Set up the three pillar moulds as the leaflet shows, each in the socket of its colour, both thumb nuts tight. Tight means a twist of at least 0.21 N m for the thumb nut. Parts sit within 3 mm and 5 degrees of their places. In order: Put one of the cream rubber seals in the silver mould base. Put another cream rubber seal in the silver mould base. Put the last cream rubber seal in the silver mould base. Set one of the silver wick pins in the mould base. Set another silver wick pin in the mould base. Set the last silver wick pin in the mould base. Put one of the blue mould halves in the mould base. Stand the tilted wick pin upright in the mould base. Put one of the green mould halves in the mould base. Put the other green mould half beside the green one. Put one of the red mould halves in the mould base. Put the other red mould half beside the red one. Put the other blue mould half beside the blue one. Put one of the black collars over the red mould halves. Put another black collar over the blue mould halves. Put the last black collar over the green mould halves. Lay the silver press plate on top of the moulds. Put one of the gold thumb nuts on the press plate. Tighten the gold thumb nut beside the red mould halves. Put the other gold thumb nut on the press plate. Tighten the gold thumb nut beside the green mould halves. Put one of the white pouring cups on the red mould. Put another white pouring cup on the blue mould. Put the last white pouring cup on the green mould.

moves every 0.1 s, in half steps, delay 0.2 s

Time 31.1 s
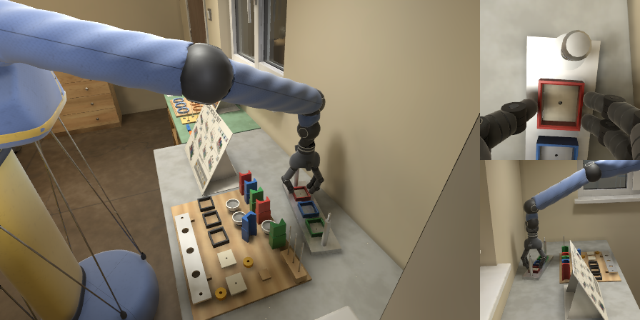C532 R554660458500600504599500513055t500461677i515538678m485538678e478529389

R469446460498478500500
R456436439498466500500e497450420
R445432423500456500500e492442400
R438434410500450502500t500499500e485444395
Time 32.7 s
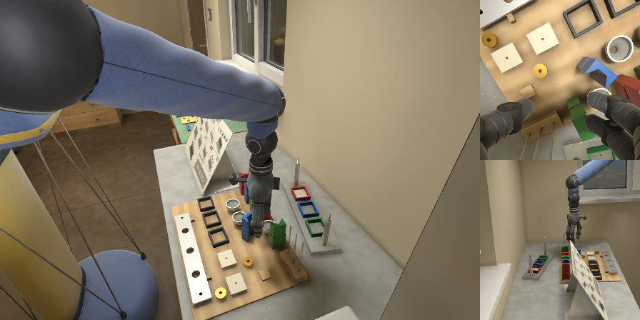C532 R507638387500600501507499600065t500456677i515543678m485543678e449501309

R440564416500454500500
R449562431498462500500
R461556448500470500500
R474542470500482500500
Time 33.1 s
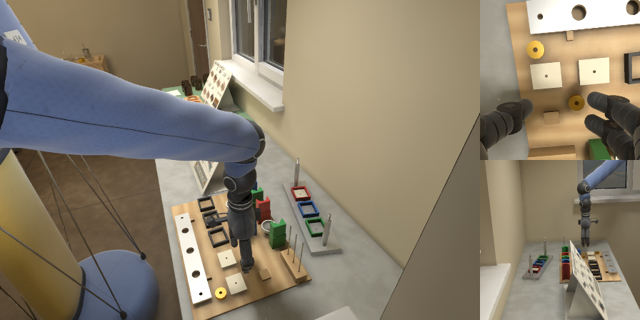C532 R495651369500600500473500596065t500456677i515543678m485543678e439505298

R487528483500490498500
R494512494
hold
R498496502
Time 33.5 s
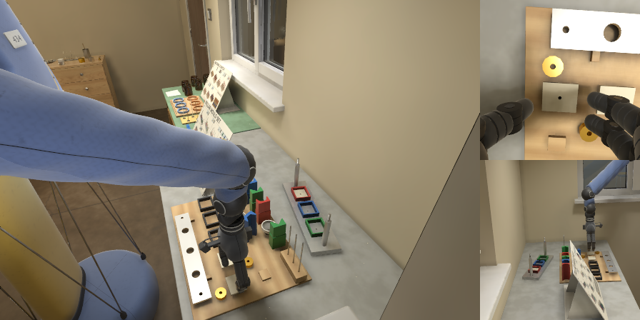C532 R492658364500600500464500593065t500456677i515543678m485543678e437507296

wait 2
R498506502
R500518502
R500526502
R498528502e507528510
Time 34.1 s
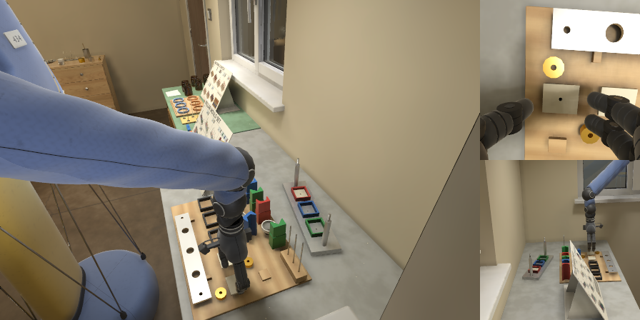C532 R492659364500600500465500594065t500456677i515543678m485543678e437508297

R498526502
R496524500
R498516500
R498510500
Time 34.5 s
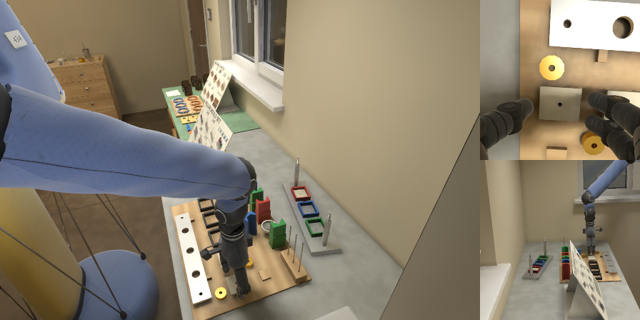C532 R492666365500600500465500594065t500456677i515543678m485543678e438512298

hold
R498498502
Rt500504500i500496500m500496500
Rt500505500i500495500m500495500
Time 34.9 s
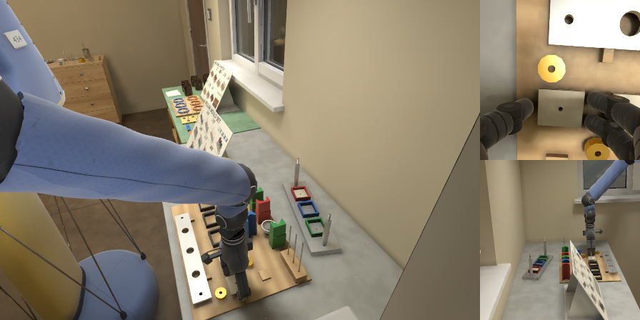C532 R492668365500600500465500594065t500456677i515543678m485543678e439513299

Rt500505500i500495500m500495500
Rt500505500i500495500m500495500
Rt500505500i500495500m500495500
Rt500501500i500499500m500495500
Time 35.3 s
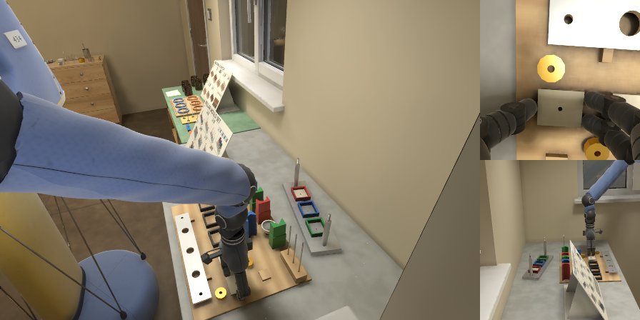C532 R492668365500600500465500594054t500461677i515537678m485538678e439513299

Rt500503499i500498499m500498499
Rt500505498i500497499m500498499
Rt500505499
Rt500505499m500497500
Ri500496500
hold
